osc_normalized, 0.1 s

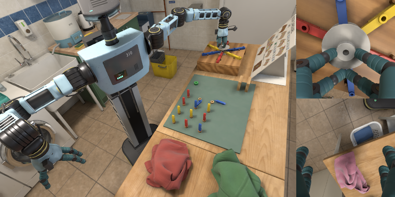R 360 -440 258, 0 0 -100, 0 100 0, 112, tips 19 -66 131, 19 66 131, -19 66 131, -19 -66 131. L 136 755 139, 1 -1 -100, 71 -70 1, 22, tips 18 20 130, 19 -19 130, -19 -5 126, -19 5 126. Base. Camera 802 -257 776, -66 32 -68, 58 79 -19

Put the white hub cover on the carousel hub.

[0.000, 0.000, 0.000, 0.000, 0.000, 0.000, -1.00, 0.000, 0.000, 0.000, 0.000, 0.000, 0.000, 0.000, 0.000, 0.000, 0.000, 0.000, 0.000, -0.001, 0.001, -0.038, 0.000, 0.000, 0.000, 0.87, 0.000, 0.000, 0.000, 0.000, 0.000, 0.000, 0.000, 0.000, 0.000, 0.000, 0.000, 0.000, 0.000, 0.000, 0.000]
